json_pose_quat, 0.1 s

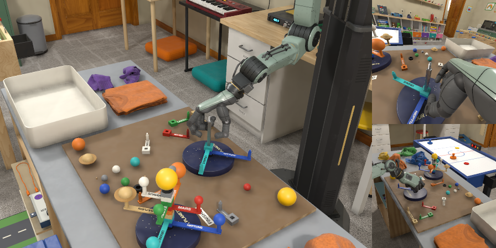R 462 264 842, 15 40 -91, 95 -31 2, 23, tips 22 27 129, 22 85 130, 8 53 89, -13 48 79. Base. Camera 691 1274 1543, -13 -84 -53, -99 16 0
{"arm": {"position": [0.462, 0.264, 0.842], "rotation": [0.121, -0.790, -0.574, -0.180], "gripper": 0.023, "thumb": [0.022, 0.027, 0.129], "index": [0.022, 0.085, 0.130], "middle": [0.008, 0.053, 0.089], "ring": [-0.013, 0.048, 0.079]}, "base": [0.000, 0.000, 0.000]}

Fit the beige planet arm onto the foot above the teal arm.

{"arm": {"position": [0.463, 0.245, 0.846], "rotation": [0.118, -0.749, -0.633, -0.155], "thumb": [0.022, 0.027, 0.128], "index": [0.022, 0.086, 0.130]}}
